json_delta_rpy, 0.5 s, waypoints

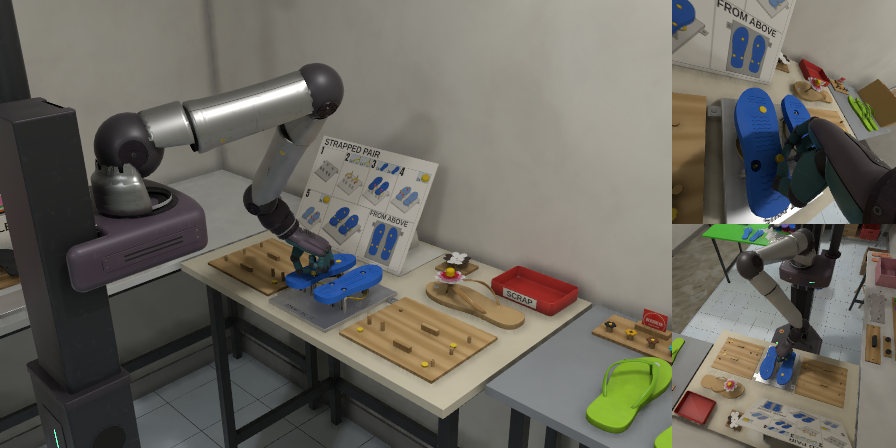R 495 37 55, 0 1 -100, 77 -64 0, 2, tips 17 32 106, 19 55 108, 7 44 65, -10 42 58, -22 41 53. Base. Camera -463 -1082 800, 63 68 -38, 73 -69 -3

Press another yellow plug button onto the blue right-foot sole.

{"arm": {"position": {"x": -0.9, "y": -0.4, "z": -4.1}, "grip": 0.00, "thumb": {"thumb_x": -0.2, "thumb_y": 1.5, "thumb_z": -1.4}, "index": {"index_x": 0.4, "index_y": -3.4, "index_z": -1.6}, "middle": {"middle_x": 0.0, "middle_y": 0.0, "middle_z": -0.1}, "ring": {"ring_x": -0.1, "ring_y": 0.1, "ring_z": -0.1}, "little": {"little_x": 0.5, "little_y": -0.4, "little_z": 0.2}}, "base": {"forward": 0.0, "left": 0.1, "turn_left": 0.0}}
